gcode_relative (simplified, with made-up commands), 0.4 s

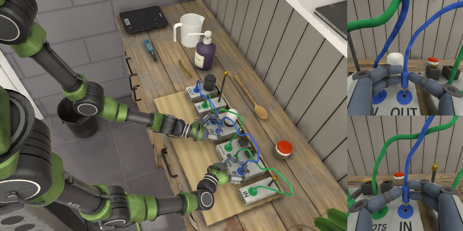R 701 -174 114, 100 0 -4, 0 -100 6, 8, tips 0 -13 129, 12 12 131, -12 14 131. L 702 32 115, 100 1 -4, 0 -100 -7, 9, tips 0 13 129, 12 -12 131, -12 -13 131. Base. Camera 259 -512 1099, 21 54 -81, 94 -35 2

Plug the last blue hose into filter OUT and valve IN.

T1 G91 G1 X-0.2 Y0.0 Z-0.7 A0.0 B0.0 C0.0 S0.0
T2 G91 G1 X-0.2 Y0.0 Z-1.1 A0.0 B0.0 C0.0 S0.0
